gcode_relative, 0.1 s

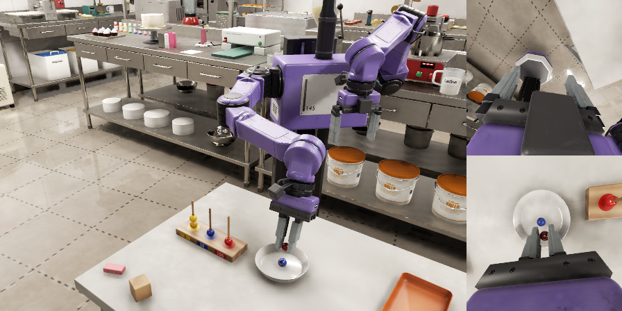R 705 -302 46, 26 -22 -94, -64 -77 0, 19. L 483 -66 210, 0 0 -100, 0 -100 0, 94. Camera 1368 -522 595, -89 13 -43, 14 99 1

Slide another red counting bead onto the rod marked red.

T1 G91 G1 X-6.7 Y-17.3 Z15.0 A-0.2 B0.3 C0.0 S13.1
